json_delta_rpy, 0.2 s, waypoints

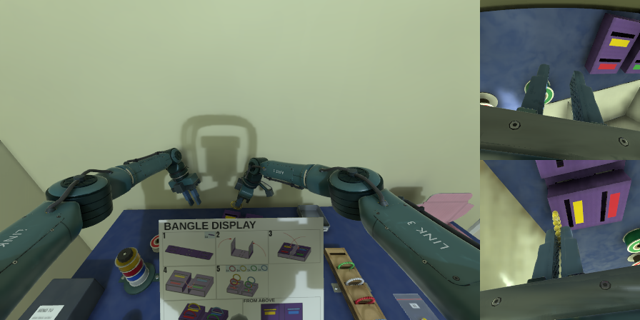R 612 4 100, 7 36 -93, -98 19 0, 5. L 603 185 113, -16 -33 -93, -20 -91 36, 26. Base. Camera 120 0 603, 86 0 -51, 0 -100 0

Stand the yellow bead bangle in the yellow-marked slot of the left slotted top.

{"right": {"position": {"x": 6.3, "y": 17.5, "z": -6.3}, "rotation": {"roll": 0.0, "pitch": 0.0, "yaw": -2.0}, "grip": 0.00}, "left": {"position": {"x": -0.1, "y": -0.1, "z": 0.0}}}
